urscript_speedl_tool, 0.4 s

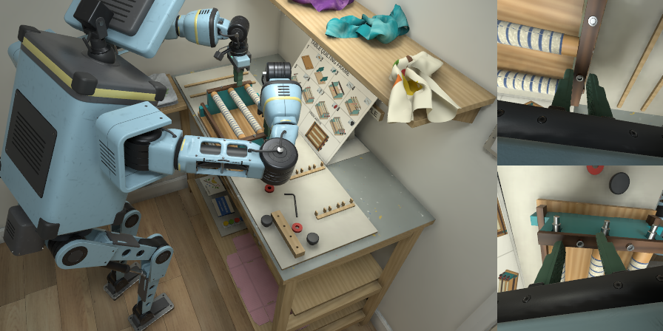R 106 844 1007, 0 100 -1, -74 0 -67, 44. L -15 842 1281, 0 100 1, -38 -1 93, 20. Base. Camera 992, 2 71 70, 100 -3 0

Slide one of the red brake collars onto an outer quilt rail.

speedl(in_tool([0.071, 0.042, -0.048, 0.00, 0.00, -0.45]), a=5) # right
rq_move(154) # right
speedl(in_tool([0.019, 0.047, -0.042, 0.00, 0.01, -0.39]), a=5) # left
rq_move(210) # left
set_base([0.000, 0.000, 0.000])
